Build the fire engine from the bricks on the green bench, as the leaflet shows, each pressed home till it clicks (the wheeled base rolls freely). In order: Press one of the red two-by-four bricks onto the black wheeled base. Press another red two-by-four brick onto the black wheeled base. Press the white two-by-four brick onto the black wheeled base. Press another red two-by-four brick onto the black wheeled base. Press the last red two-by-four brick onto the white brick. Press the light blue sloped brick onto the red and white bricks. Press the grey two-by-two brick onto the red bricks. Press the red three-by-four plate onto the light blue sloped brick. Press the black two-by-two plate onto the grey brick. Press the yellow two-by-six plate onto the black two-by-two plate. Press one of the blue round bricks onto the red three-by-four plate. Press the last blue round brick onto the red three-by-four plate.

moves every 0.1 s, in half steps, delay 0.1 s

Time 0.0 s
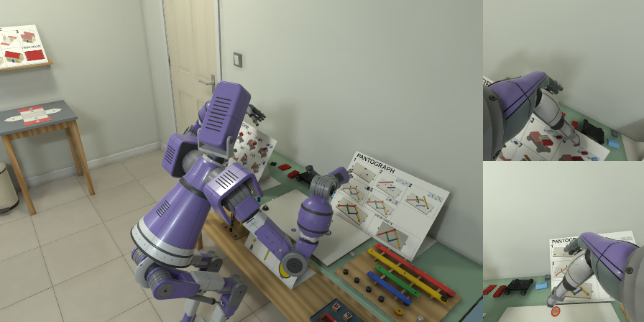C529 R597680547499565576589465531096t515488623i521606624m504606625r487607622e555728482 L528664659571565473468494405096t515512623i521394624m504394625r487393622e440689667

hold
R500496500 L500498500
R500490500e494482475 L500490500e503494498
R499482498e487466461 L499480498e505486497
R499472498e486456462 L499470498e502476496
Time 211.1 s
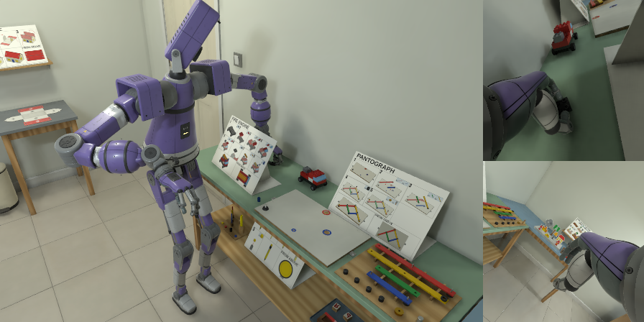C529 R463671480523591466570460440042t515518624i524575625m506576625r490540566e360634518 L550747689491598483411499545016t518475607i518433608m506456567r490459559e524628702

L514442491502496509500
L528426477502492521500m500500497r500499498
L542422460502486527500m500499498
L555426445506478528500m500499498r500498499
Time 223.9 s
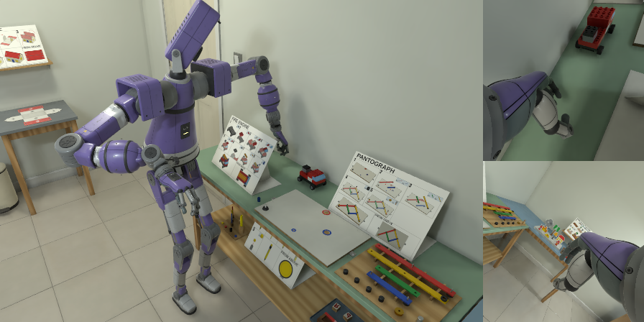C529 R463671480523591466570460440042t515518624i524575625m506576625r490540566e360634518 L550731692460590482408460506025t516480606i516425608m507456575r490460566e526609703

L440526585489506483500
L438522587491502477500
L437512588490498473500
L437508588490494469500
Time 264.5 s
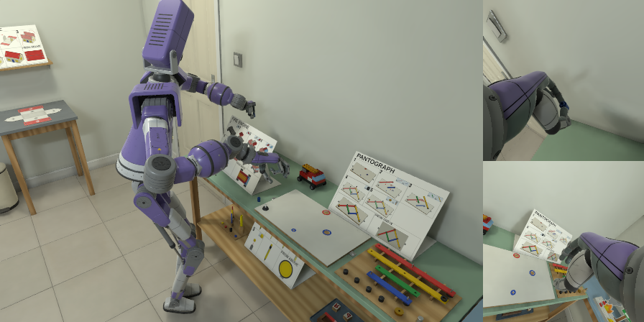C529 R543670529541591495591460514042t515518624i524575625m506576625r490540566e447633474 L524688731531591527485532406004t518467606i518442608m506455563r490458556e436633717

B519467500
B520466500
B521464500
B521462500
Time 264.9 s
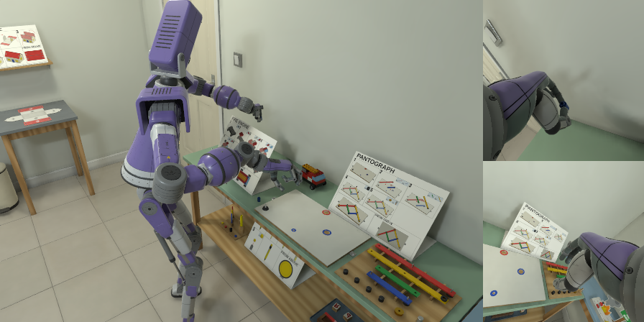C529 R553670515541591495591460514042t515518624i524575625m506576625r490540566e457633460 L535688718531591526485532406004t518467606i518442608m506455563r490458556e446633703

B521462501
B522461501
Lt499496498i502508496r500499500 B523461500
B523460500
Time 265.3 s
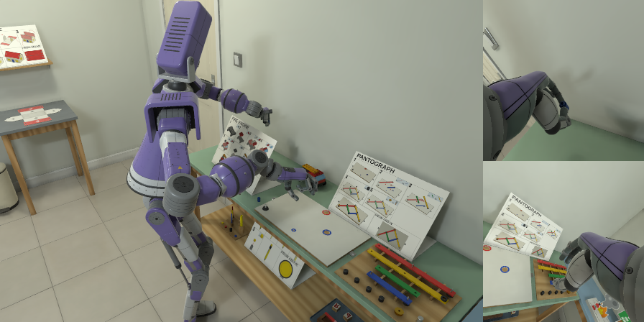C529 R563670501541591495591460514042t515518624i524575625m506576625r490540566e466633448 L544688704531591527485532406004t518467606i518442608m506455563r490458556e454633691

B523459500
B523459500
B523460500
B523461501
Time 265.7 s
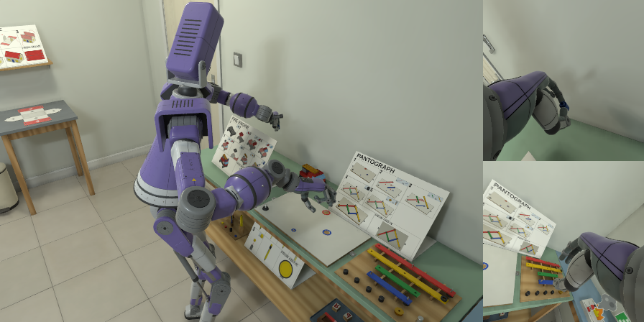C529 R576670483541591495591460514042t515518624i524575625m506576625r490540566e480633428 L557688685531591527485532407004t517467606i519442608m506455563r490457556e469633671

B523460501
B523461500
B522462500
B521464500
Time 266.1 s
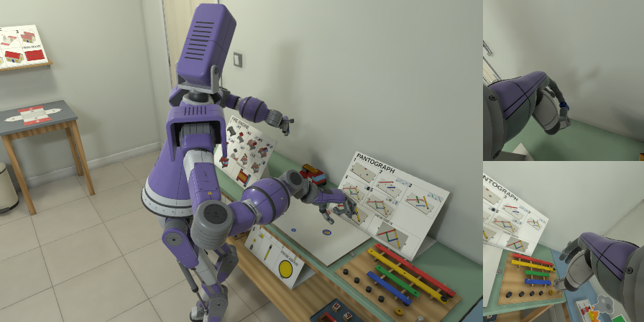C529 R588670467541591495591460514042t515518624i524575625m506576625r490540566e492633413 L569688670531591527485532407004t517467606i519442608m506455563r490457556e480633655

B520465500
B519465500
B519466501
B518469501
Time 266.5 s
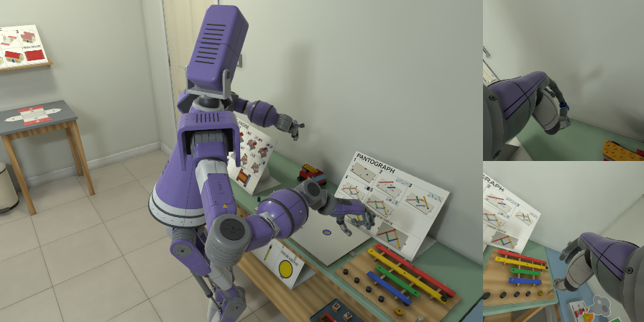C529 R598670454541591495591460514042t515518624i524575625m506576625r490540566e502633399 L579688656531591527485532406004t517467606i519442608m506455563r490457556e490633641

B517471500
B515473500
B514475500
B513477500
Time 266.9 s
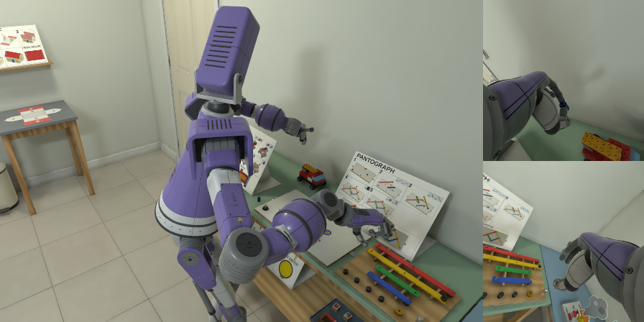C529 R606670443541591495591460514042t515518624i524575625m506576625r490540566e511633388 L587688646531591527486532406004t517467606i519442608m506455563r490457556e498633631

B512479500
B511482500
B509485500
B507487500
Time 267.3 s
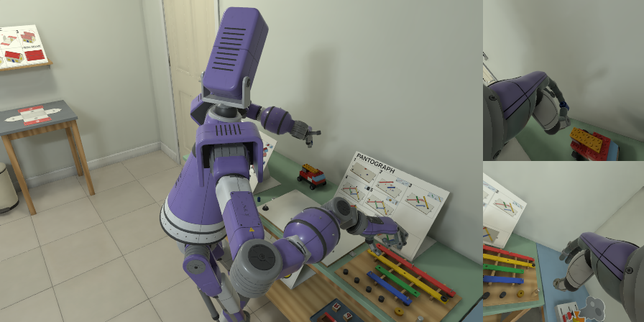C529 R612670435541591495591460514042t515518624i524575625m506576625r490540566e516633380 L593688638531591527486532406004t517467606i519442608m506455563r490457556e504633623

B506489500
Lt501496498 B504492500
B503495500
hold
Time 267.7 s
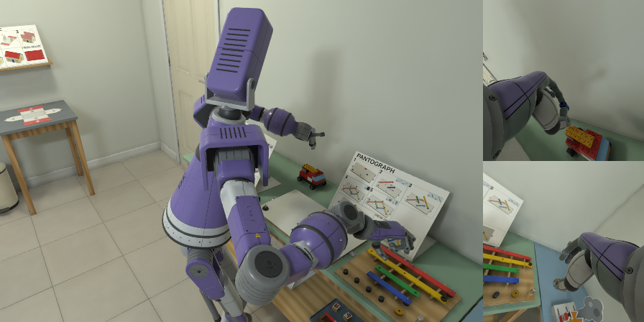C529 R614670432541591495591460514042t515518624i524575625m506576625r490540566e519633377 L595688635531591527486532406004t518467606i519442608m506455563r490457556e506633620

hold
hold
hold
hold
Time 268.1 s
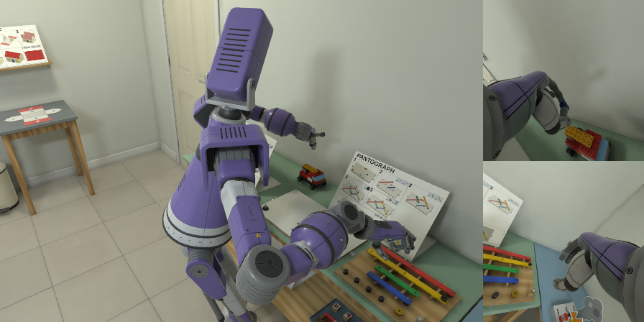C529 R614670432541591495591460514042t515518624i524575625m506576625r490540566e519633377 L595688635531591527486532406004t518467607i519442608m506455563r490457556e506633620

L506514499498500501500
L513532500494502501500
L521550500490504503500
L525564500486504503500
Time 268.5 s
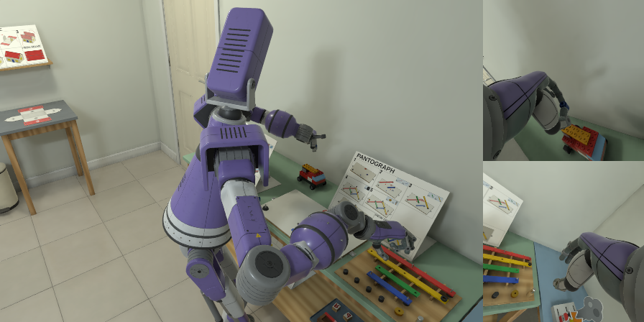C529 R614670432541591495591460514042t515518624i524575625m506576625r490540566e519633377 L598694635530593522484528405004t518467607i519442608m506455563r490457556e509636618

L531578499482504505500
L534584500480504508500
L534580500479502511500
L530564502481500510500
